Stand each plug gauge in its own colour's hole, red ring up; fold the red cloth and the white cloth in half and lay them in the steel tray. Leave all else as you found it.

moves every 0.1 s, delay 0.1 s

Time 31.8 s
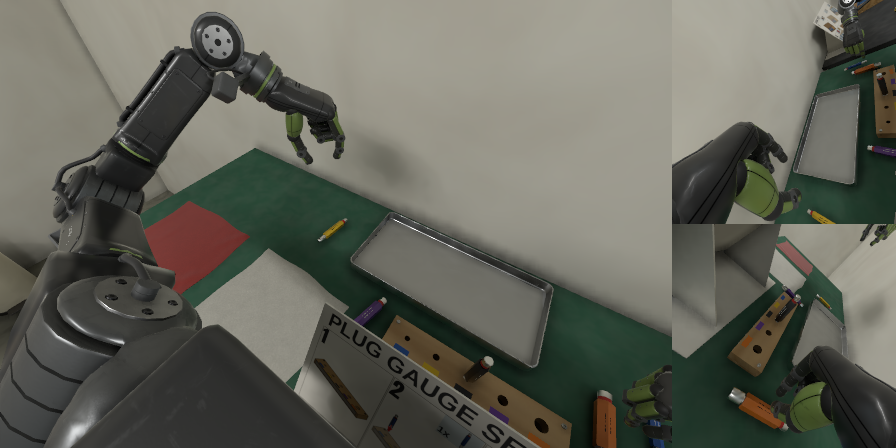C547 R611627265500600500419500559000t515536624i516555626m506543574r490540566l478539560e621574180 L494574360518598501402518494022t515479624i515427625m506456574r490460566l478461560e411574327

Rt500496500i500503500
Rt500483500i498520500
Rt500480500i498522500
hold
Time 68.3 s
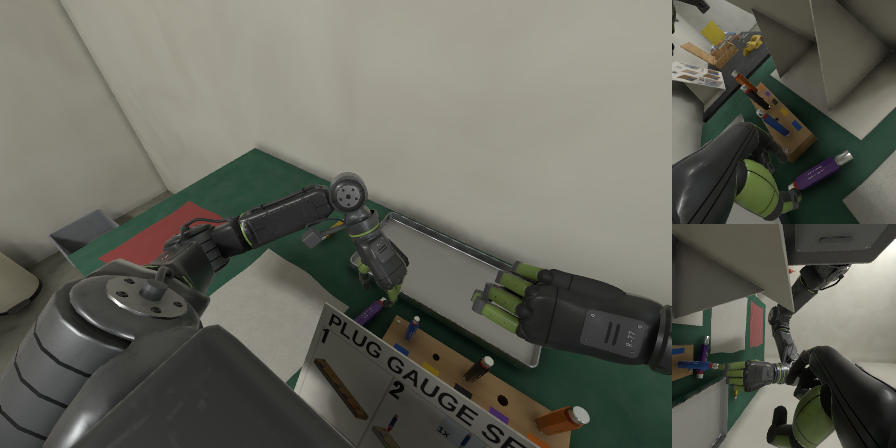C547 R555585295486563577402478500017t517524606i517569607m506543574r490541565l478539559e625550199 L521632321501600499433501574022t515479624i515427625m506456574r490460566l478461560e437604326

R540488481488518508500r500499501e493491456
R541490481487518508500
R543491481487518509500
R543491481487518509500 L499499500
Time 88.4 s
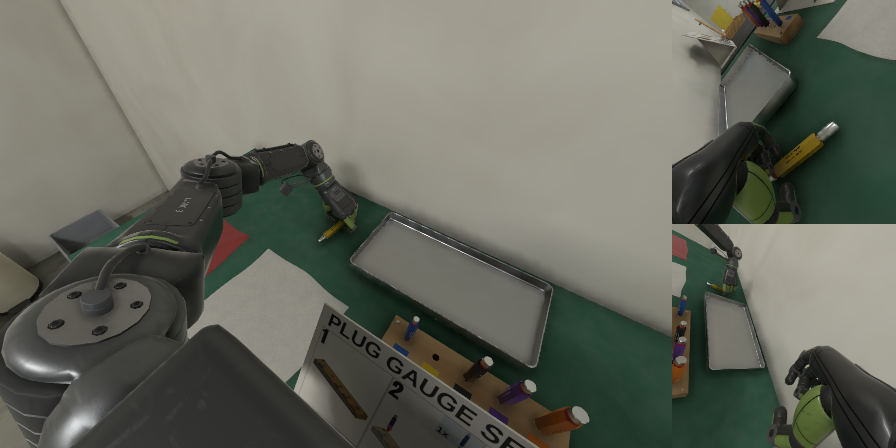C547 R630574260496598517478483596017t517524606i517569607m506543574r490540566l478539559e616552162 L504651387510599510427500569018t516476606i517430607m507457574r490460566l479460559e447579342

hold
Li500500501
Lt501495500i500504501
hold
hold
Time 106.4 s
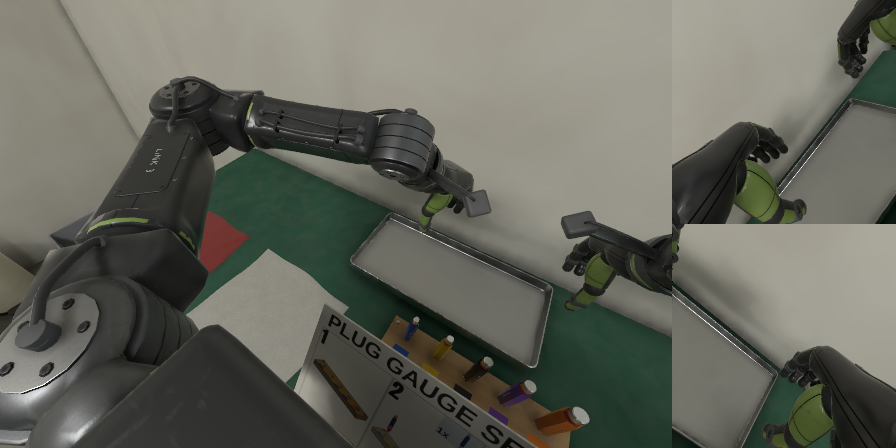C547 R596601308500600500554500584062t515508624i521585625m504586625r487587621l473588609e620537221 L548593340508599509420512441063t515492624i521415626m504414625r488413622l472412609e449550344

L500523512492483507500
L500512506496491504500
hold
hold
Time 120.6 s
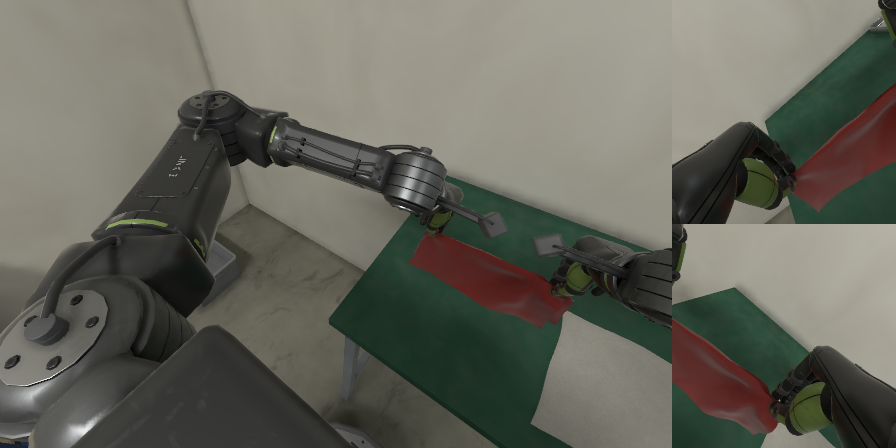C547 R592603308508599511553486584000t516534624i521549625m504547626r488547622l472549610e620539222 L549603341509599511435514426000t516462623i521447625m504451626r487453622l472451609e456555345

R498498498
hold
L500499499
hold
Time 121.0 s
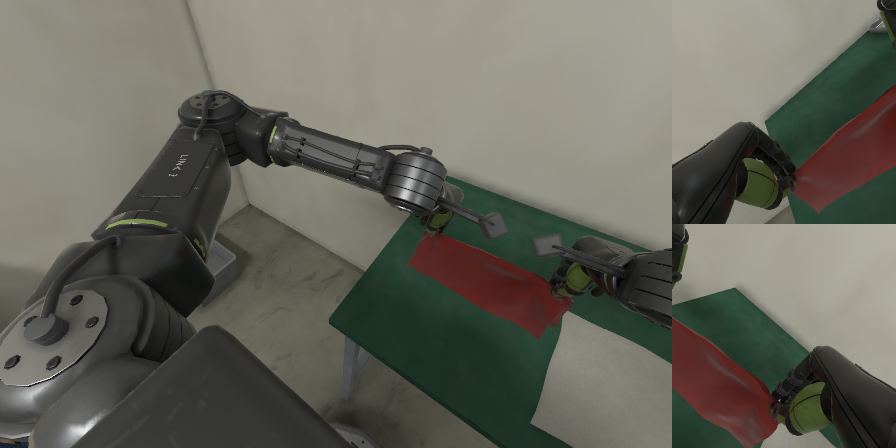C547 R591602308508599511553486584000t516534624i521549625m504547626r488547622l472549610e620538223 L549602341509599511435514426000t516462623i521447625m504451626r487453622l472451609e456555345

hold
hold
hold
hold
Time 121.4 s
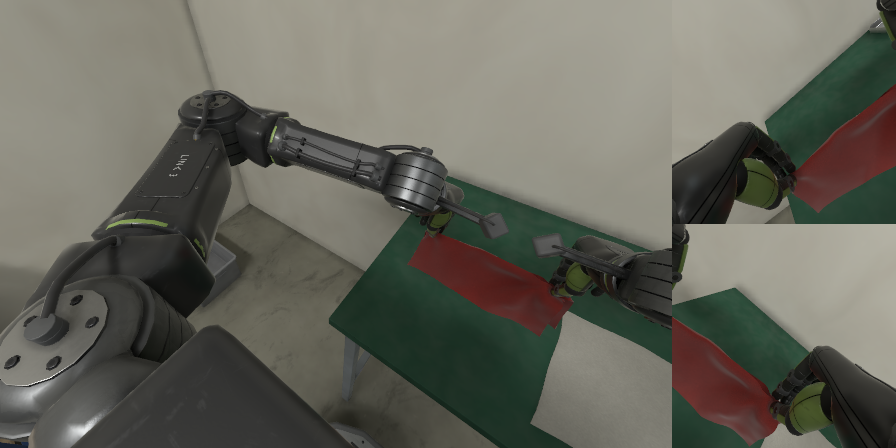C547 R591602308508599511553486584000t516534624i521549625m504547626r488547622l472549610e620538223 L549602341509599511435514426000t516462623i521447625m504451626r487453622l472451609e456555345

hold
B501496500
B504490500
B507484500
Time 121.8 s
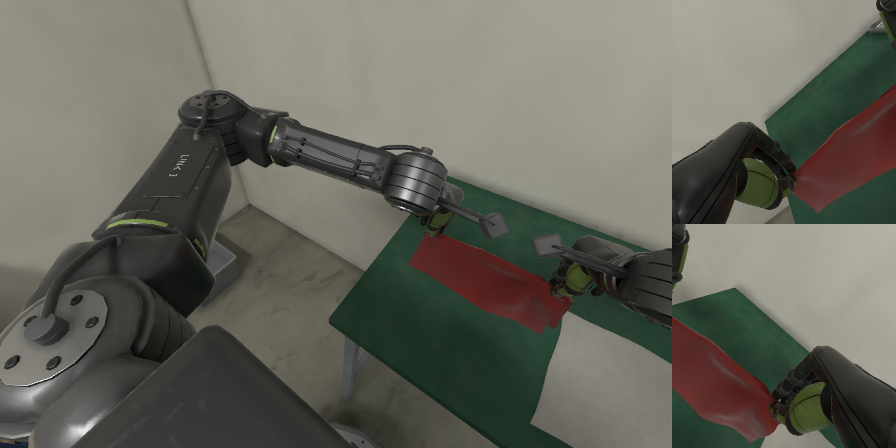C547 R592602308508599511553486584000t516534624i521549625m504547626r488547622l472549610e621538222 L549602341509599511435514426000t516462623i521447625m504451626r487453622l472451609e457555345

B509479500
B511473499
B513467499
R500499498 B515461500
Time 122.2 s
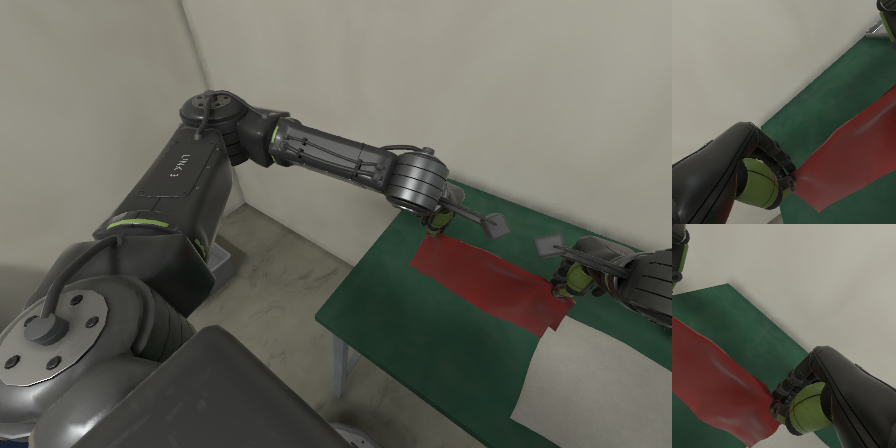C547 R592602308508599511553486584000t516534624i521549625m504547626r488547622l472549610e621539222 L549602341509599511435514426000t516462623i521447625m504451626r487453622l472451609e458555345

B517456500
B519452500
B521449499
B522445499
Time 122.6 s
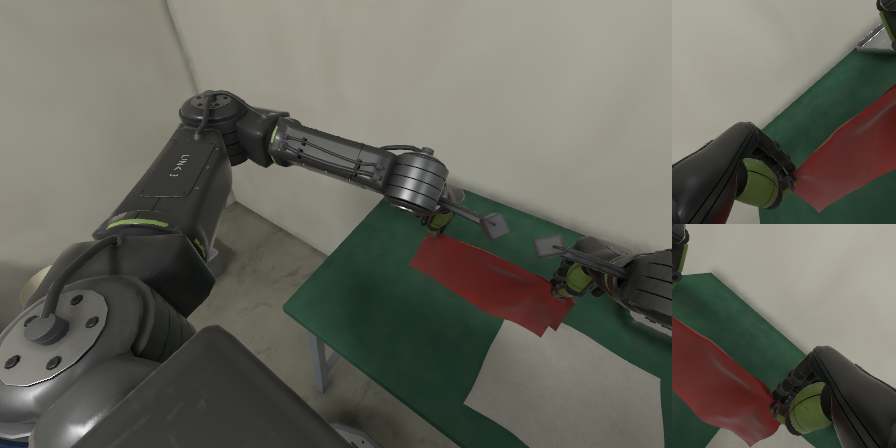C547 R592602308508599511553486584000t516534624i521549625m504547626r488547622l472549610e621539222 L549602341509599511435514426000t516462623i521447625m504451626r487453622l472451609e457555345

B523441500
B525439500
B526437499
B526435499
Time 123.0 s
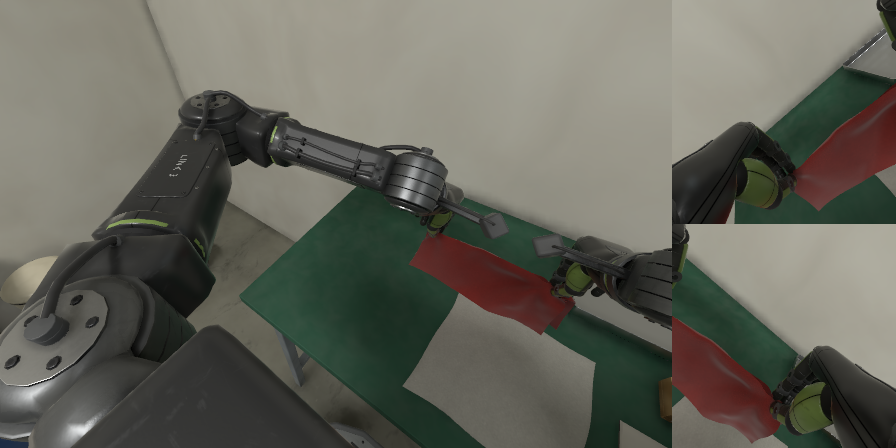C547 R592602308508599511553486584000t516534624i521549625m504547626r488547622l472549610e620539223 L549602341509599511435514426000t516462623i521447625m504451626r487453622l472451609e457555345

B526434500
B526435500
B526435499
B526436499
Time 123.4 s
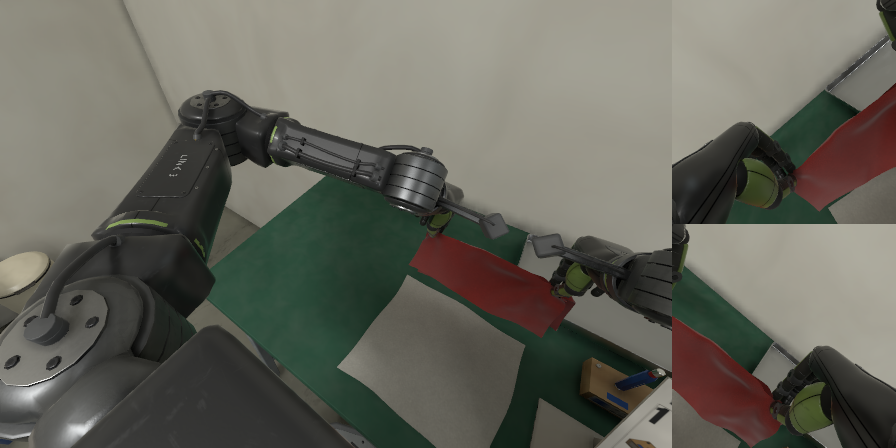C547 R591602308508599511553486584000t516534624i521549625m504547626r488547622l472549610e620539223 L549602341509599511435514426000t516462623i521447625m504451626r487453622l472451609e456555345

B525437499
B524439499
B523442500
B522445500
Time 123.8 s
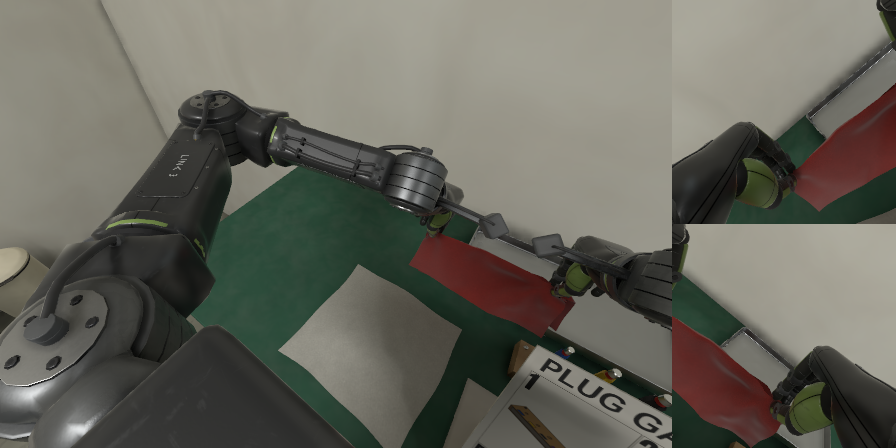C547 R591602308508599511553486584000t516534624i521549625m504547626r488547622l472549610e623538221 L549602341509599511435514426000t516462623i521447625m504451626r487453622l472451609e460555344

B521449500
B519453499
B517458499
B515463500
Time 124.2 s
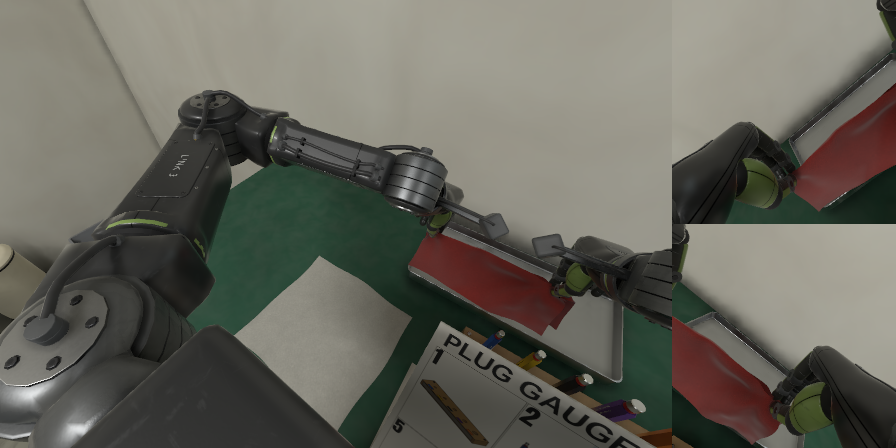C547 R591602308508599511553486584000t516534624i521549625m504547626r488547622l472549610e619538223 L548602341508599511435514426000t516462623i521447625m504451626r487453622l472451609e456555345

B513468500
R497499500500500499500 B510473500
B508479500
B506485500
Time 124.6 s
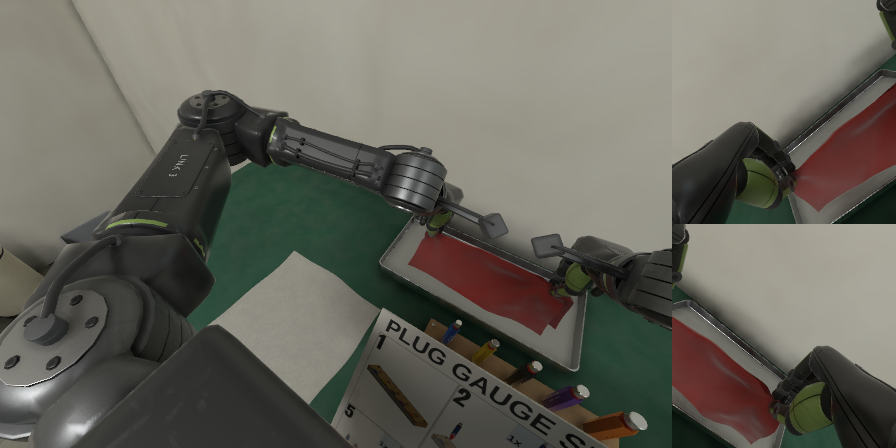C547 R591602308508599511553486584000t516534624i521549625m504547626r488547622l472549610e619538223 L548602341508599511435514426000t516462623i521447625m504451626r487453622l472451609e455555345

R498498500 B504492500
hold
hold
hold
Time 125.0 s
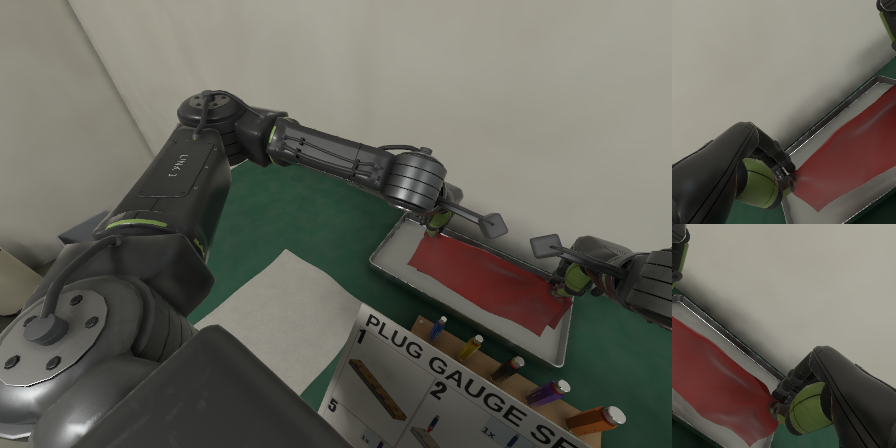C547 R591602308508599511553486584000t516534624i521549625m504547626r488547622l472549610e619538223 L548602341508599511435514426000t516462623i521447625m504451626r487453622l472451609e455555346

hold
hold
hold
hold
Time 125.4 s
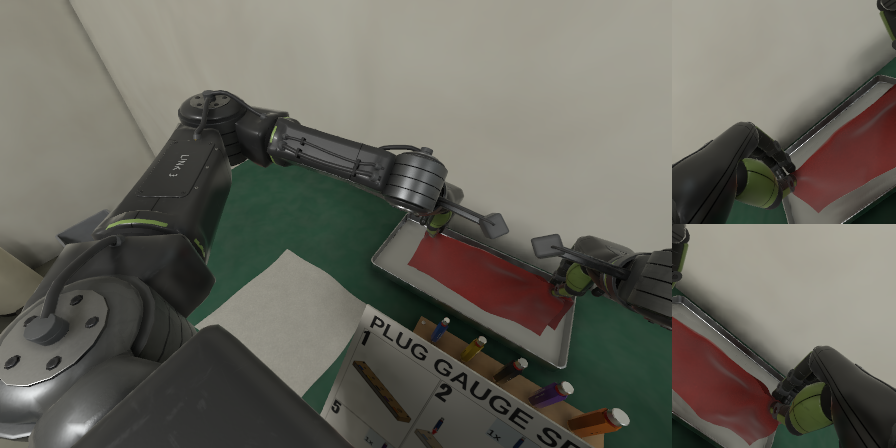C547 R592602308509599511553486584000t516534624i521549625m504547626r488547622l472549610e620538223 L549602341509599511435514426000t516462623i521447625m504451626r487453622l472451609e457555345

hold
hold
hold
hold
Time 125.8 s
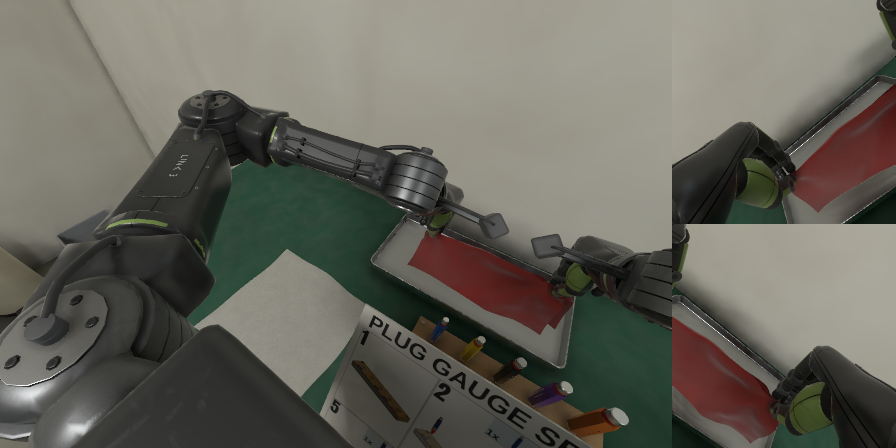C547 R592602308509599511553486584000t516534624i521549625m504547626r488547622l472549610e620538223 L549602341509599511435514426000t516462623i521447625m504451626r487453622l472451609e456555345

hold
hold
hold
hold
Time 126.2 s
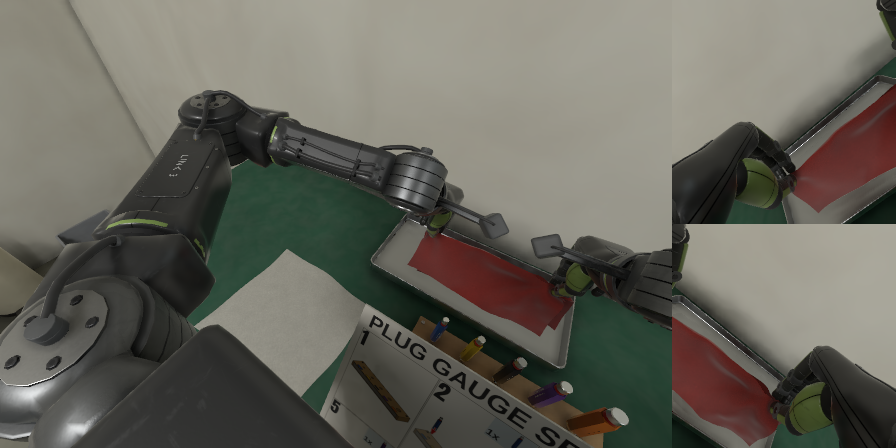C547 R592602308509599511553486584000t516534624i521549625m504547626r488547622l472549610e620538223 L549602341509599511435514426000t516462623i521447625m504451626r487453622l472451609e456555345

hold
R498515503 L497514503
R497530507 L496530506
R498533509500499500500 L498533508
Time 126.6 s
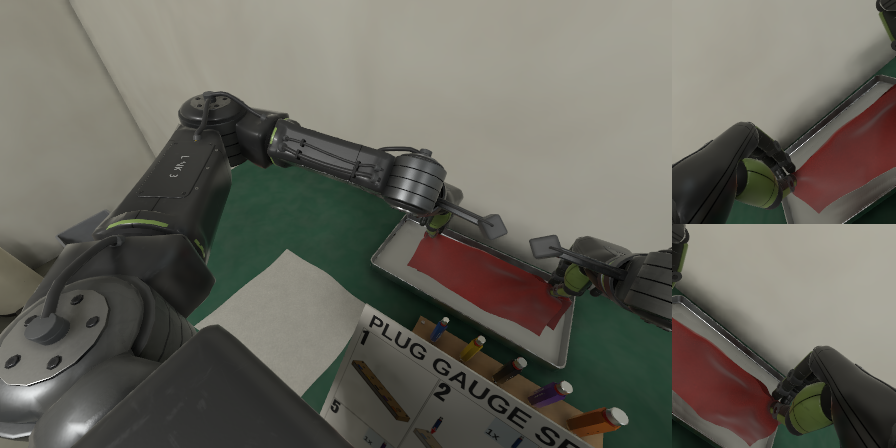C547 R591605309509599511553486584000t516534624i521549625m504547626r488547622l472549610e620540224 L548605341509599511434514426000t516462623i521447625m504451626r487453622l472451609e456556346

R502528509e500516509 L501528508
R505524508e499512508 L504524508
R507520509 L507521508
R509518512 L509518511e511506499
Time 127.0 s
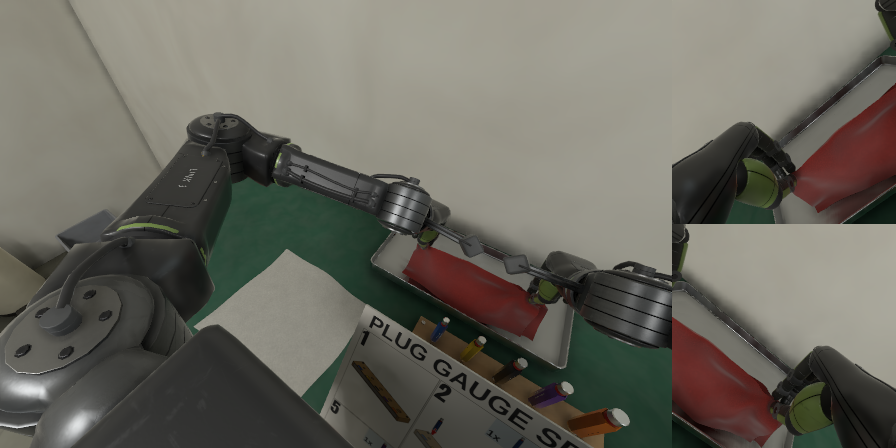C547 R592618313509599511552486584000t516534624i521549625m504547626r488547622l472549610e619547229 L549618345508599511435514426000t516462623i521447625m504451626r487453622l472451609e456563345

R511516514 L511516514
R512516516 L512515516
R512517516 L511517516
R511515515 L512516515
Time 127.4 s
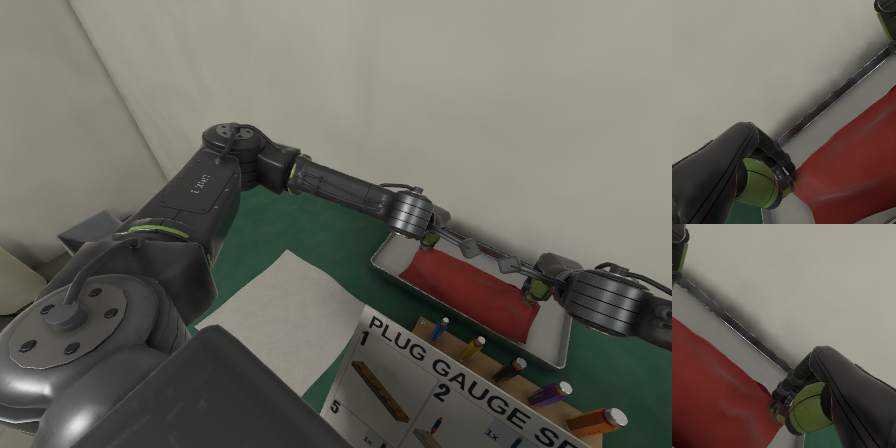C547 R596626319509599511552486584000t516534624i521549625m504547626r488547622l472549610e618553233 L553626351508599511434514426000t516462623i521447625m504451626r487453622l472451609e459567345

R511515514 L511516514
R511516514 L511516514
R511517514e494511511 L511516515
R511517515e494510513 L511517514e515509497
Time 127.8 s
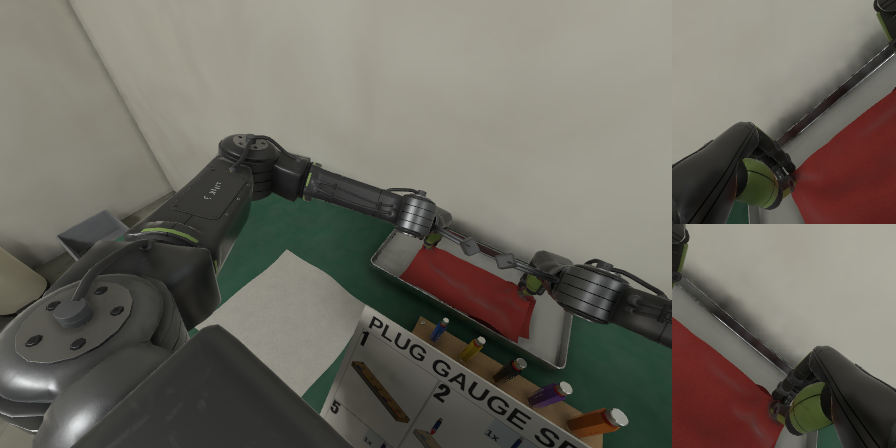C547 R602635326509599511552487584000t516534624i521549625m504547626r488547622l472549610e616558237 L559635359508599511435514426000t516462623i521447625m504451626r487453622l472451609e464571344

R510516513e493511511 L509516513e514506497
R505508508 L506508508
hold
R499498499501500500500
